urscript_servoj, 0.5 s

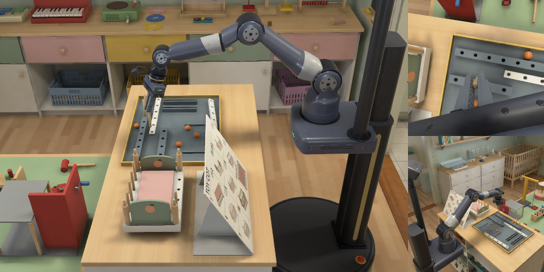R joints -1 60 41 9 61 -28, 754 43 196, 31 15 -94, 43 -90 0, 9. Torso joints 589. Base. Camera 522 1645 1196, 1 -81 -58, -100 1 -2
servoj([-0.0164, 1.0461, 0.7225, 0.1623, 1.0589, -0.4841])
rq_move(235)
set_torso([0.589])
set_base([0.000, 0.000, 0.0000])

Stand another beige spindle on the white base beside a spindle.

servoj([-0.1836, 0.9855, 0.7679, 0.2258, 1.1195, -0.6999])
rq_move(255)
set_base([0.000, 0.000, 0.0001])
